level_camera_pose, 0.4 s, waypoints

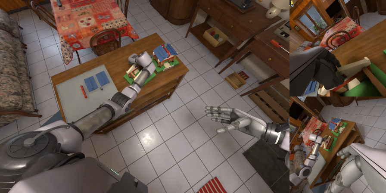R 270 410 65, -94 33 -3, 18 59 79, 96, tips 15 -12 123, 26 105 124, 5 106 125, -16 106 122, -40 102 103. L -73 694 559, -6 99 11, 65 13 -75, 22, tips 15 -28 124, 22 -65 125, 5 -65 125, -12 -42 60, -27 -39 55. Base. Head 30 69. Camera 837, 0 93 36, 100 0 0
R567602266406533497518559579096t500500500i500500500m500500500r500500500l500500500 L482674390494599511565513425022t500500500i500500500m500500500r500500500l500500500 B500500500 E500500

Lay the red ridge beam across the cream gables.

R567603266 L476662387493599511568513428024i500499500m500499501r500501506l500501504
